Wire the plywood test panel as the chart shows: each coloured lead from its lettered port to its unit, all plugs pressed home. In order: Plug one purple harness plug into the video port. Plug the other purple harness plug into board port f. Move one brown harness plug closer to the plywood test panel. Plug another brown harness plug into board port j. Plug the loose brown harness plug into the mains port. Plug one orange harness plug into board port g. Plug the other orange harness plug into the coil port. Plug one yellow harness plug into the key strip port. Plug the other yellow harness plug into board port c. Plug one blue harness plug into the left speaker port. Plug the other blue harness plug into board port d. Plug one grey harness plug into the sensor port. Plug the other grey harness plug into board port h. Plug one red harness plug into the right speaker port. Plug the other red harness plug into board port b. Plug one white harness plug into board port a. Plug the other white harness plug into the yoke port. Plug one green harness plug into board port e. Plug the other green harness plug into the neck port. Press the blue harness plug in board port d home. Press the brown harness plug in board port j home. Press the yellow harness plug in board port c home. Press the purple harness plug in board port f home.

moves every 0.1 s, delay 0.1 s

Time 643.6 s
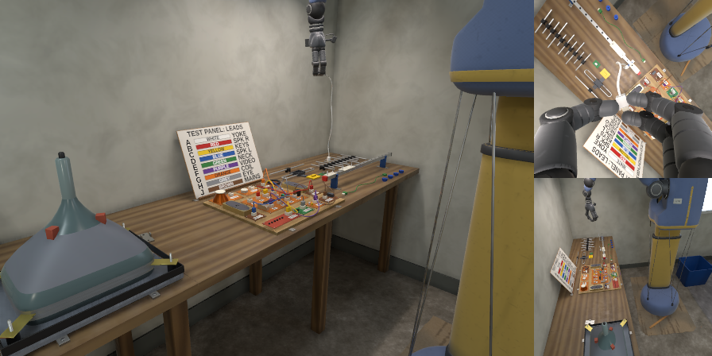C516 R561497635509599505499505400006t500483659i515514661m485509659e592315574

B506501500
B519503500
Ri500490494 B534506498
B546508497
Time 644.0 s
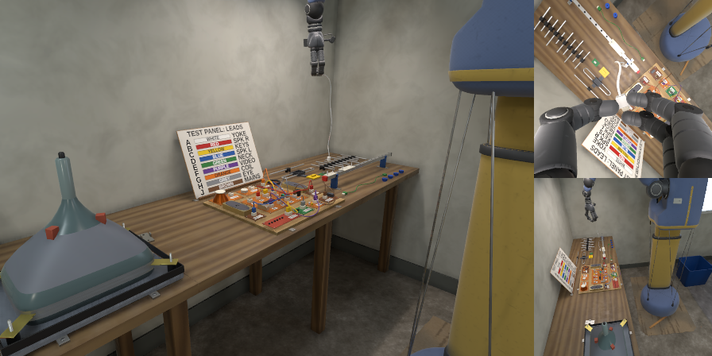C516 R558497632509600504499504400006t500483659i515514661m485509659e586315570

B555511501
B561517502
B559519500
B545509496
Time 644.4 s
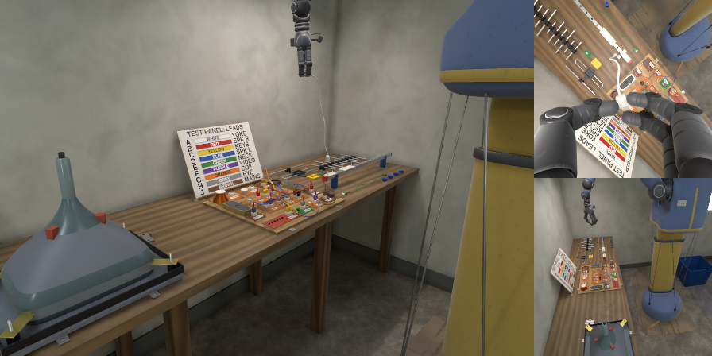C516 R541497611510599505500505400006t500483659i515514661m485509659e573316554

B526501500
hold
hold
hold
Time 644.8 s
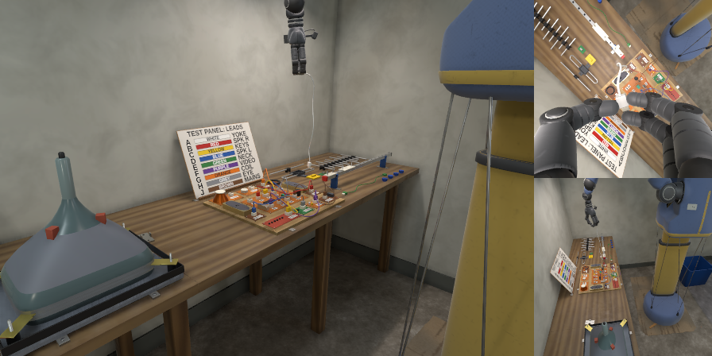C516 R538499612510599504499504400006t500483659i515514661m485509659e568320555

hold
hold
hold
hold
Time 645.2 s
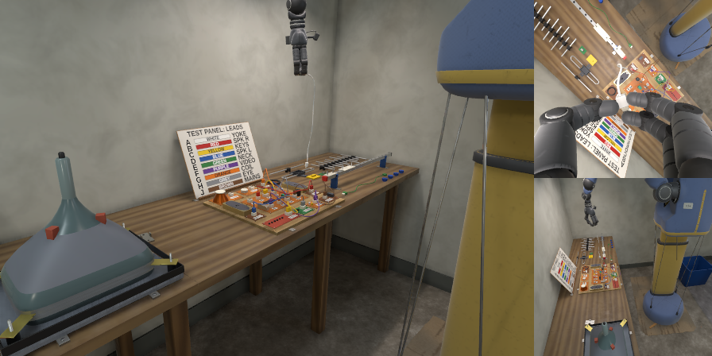C516 R538496609509599505499505400006t500483659i515514661m485509659e568317553

R500505505500500500500
R501504505
hold
R502499497
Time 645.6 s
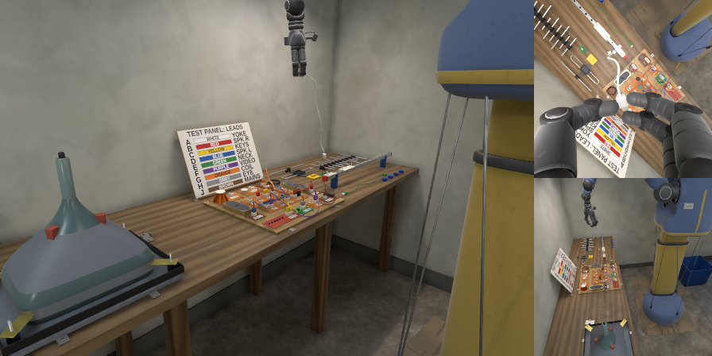C516 R538498611509599505499505400006t500483659i515514661m485509659e568318553

hold
hold
R501503502499497500500
R502507507498492499500
